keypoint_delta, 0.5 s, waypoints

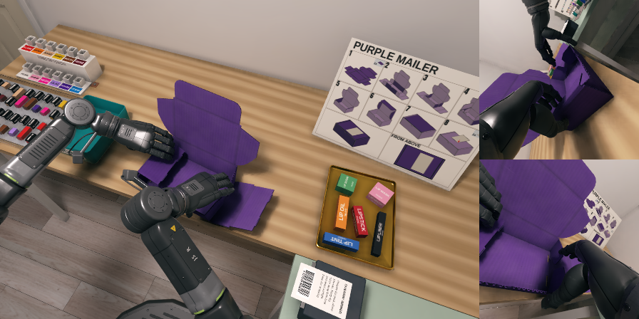R -73 678 348, 14 98 15, 68 -21 70, 96, tips 16 -10 123, 21 102 126, 4 107 126, -13 107 121, -27 101 104. L -211 693 495, 44 86 26, -84 29 46, 36, tips 15 -26 124, 21 -80 125, 4 -74 125, -12 -72 122, -28 -74 109. Base. Camera 754, 1 83 56, 100 -2 0

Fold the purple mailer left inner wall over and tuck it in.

R518501486520503501469491535t499499500i500504498m500500500l499503498 L488483540514510426500499434t500497500i500503500m500501500r500500500l500501500 B500500500
